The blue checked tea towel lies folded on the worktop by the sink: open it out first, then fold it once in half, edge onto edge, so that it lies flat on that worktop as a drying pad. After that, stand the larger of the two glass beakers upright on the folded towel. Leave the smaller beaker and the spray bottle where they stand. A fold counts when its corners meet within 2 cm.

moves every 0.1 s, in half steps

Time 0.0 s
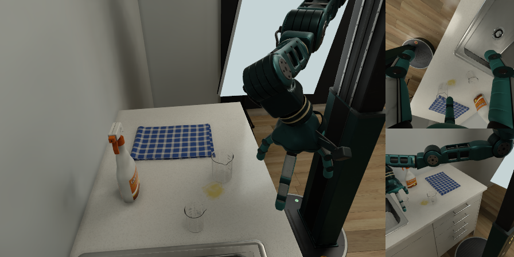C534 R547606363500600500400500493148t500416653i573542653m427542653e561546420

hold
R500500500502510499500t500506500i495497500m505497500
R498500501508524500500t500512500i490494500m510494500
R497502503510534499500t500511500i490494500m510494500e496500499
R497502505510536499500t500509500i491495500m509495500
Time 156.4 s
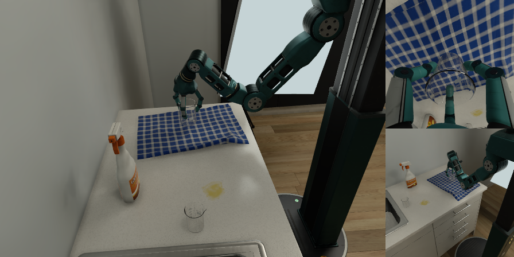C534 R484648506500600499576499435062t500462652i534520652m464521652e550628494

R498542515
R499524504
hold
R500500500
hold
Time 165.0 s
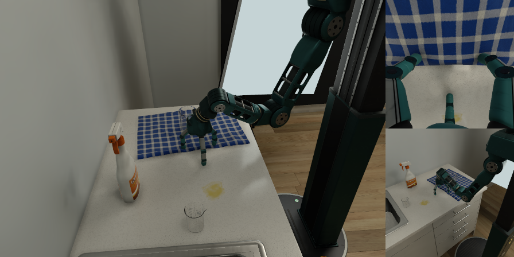C534 R497667464500600500594500465125t500429653i561535653m439535653e569638480

R504472501
R511450501
R538458507
R562484512
R549518510
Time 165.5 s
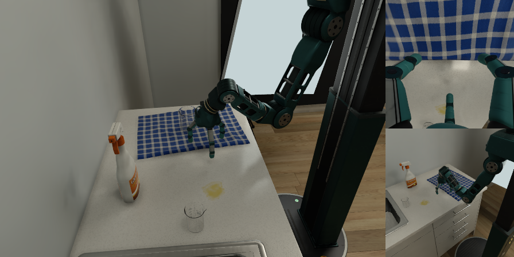C534 R506660466499600500594501465125t500429653i561535653m439535653e572640481

R518540503
R502540499
R497526499
R497512499
R500500500
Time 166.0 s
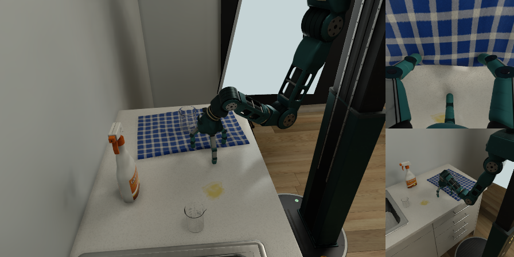C534 R507667466499600500594501465125t500429652i561535653m439535653e577642483

R504474501
R511450503
R535458506
R559484509
R547518509
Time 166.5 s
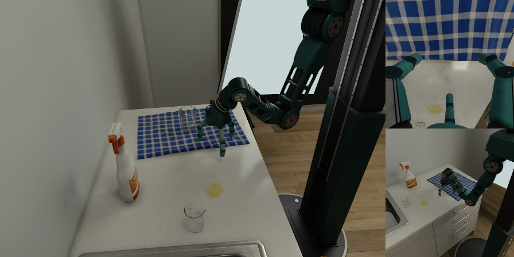C534 R515660467499600500594501465125t500429652i561535653m439535653e579642483

R518540505
R503540501
R497526499
R497512499
R498498501
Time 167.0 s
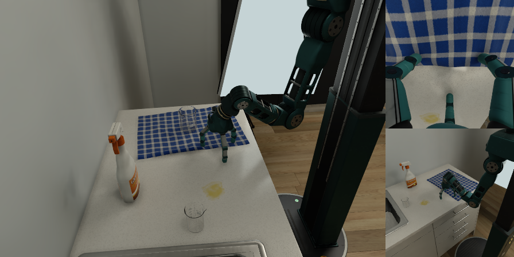C534 R516667468500600500594500465125t500429652i561536653m439535653e584644485

R498466501
R496436499
R491426497500496500500
R484426497500492500500
R482434497501484504500
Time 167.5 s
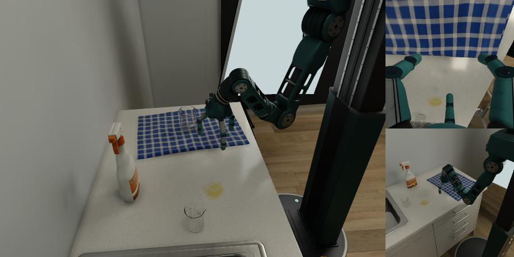C534 R514650467498600500595502469125t500429652i561535653m439535653e575641481

R482440497503476510500
R482440497505474515500
R482434497504480520500
R482432495505496524500
R481436493503508522500
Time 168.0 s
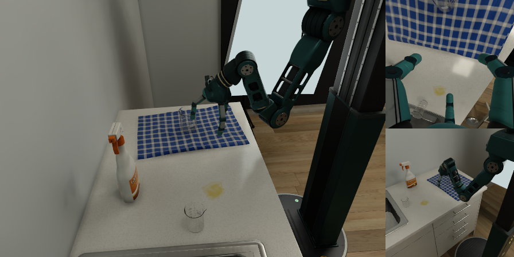C534 R508633466481598503597519483125t500429652i561535653m439535653e567637477

R488460495502508514500
R496486499
hold
hold
hold
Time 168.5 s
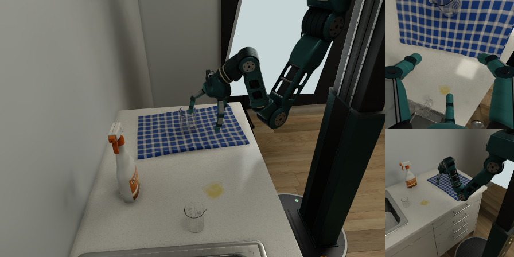C534 R507629466477597505595523481125t500429652i561535653m439535653e565635474

hold
hold
hold
hold
hold
